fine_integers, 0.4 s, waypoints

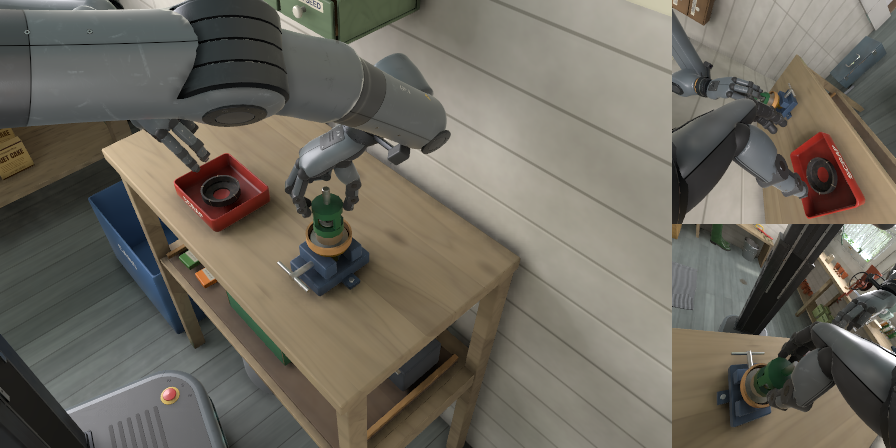R 518 -103 150, 0 0 -100, -92 39 0, 48, tips 17 14 124, 26 79 125, 6 79 125, -13 40 67. L 343 120 169, 30 14 -94, -41 91 1, 86, tips 17 5 124, 28 -98 125, 6 -98 124, -13 -40 66. Base. Camera 283 -704 788, 26 63 -73, 91 -42 -4
51807,-10261,15026,-17287,26221,-39,4834,1653,1402,12381,2646,7892,12492,560,7879,12485,-1312,4043,6670,34320,12015,16879,-5834,27506,1122,8639,1659,490,12387,2825,-9781,12472,560,-9818,12423,-1311,-4029,6641,0,0,0

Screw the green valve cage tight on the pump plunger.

51814,-10231,15024,-13317,28461,-40,4256,1679,1711,12335,2630,7532,12396,560,7156,12484,-1314,4042,6680,34295,12002,16868,-5834,27504,1121,8688,1669,478,12390,2853,-9819,12463,560,-9873,12415,-1318,-4028,6651,2,-1,2
